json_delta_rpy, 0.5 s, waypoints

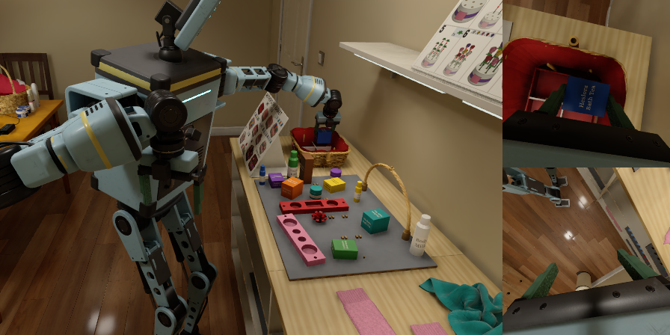R 298 -364 1140, 0 0 -100, 99 17 0, 110. L 317 822 919, -23 35 -91, 84 54 0, 69. Base. Camera 746 -923 1576, -38 81 -44, 90 44 3

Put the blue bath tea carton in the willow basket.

{"right": {"position": {"x": -0.4, "y": -0.3, "z": 0.0}}, "left": {"position": {"x": -0.3, "y": -0.3, "z": -8.7}, "rotation": {"roll": 0.0, "pitch": -0.1, "yaw": 0.5}, "grip": 0.60}, "base": {"forward": 0.1, "left": -0.1, "turn_left": 0.0}}
